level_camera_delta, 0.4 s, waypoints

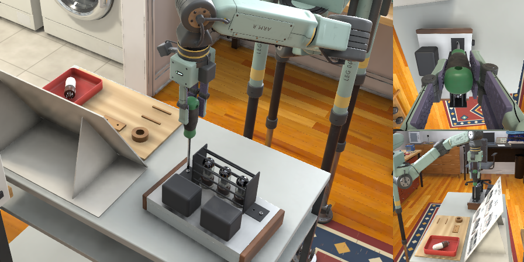R 23 805 1004, 0 100 0, 61 0 79, 31. Base. Camera 1037, 3 65 76, 100 -4 0

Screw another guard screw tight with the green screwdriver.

R499499497500391500488 B500500500
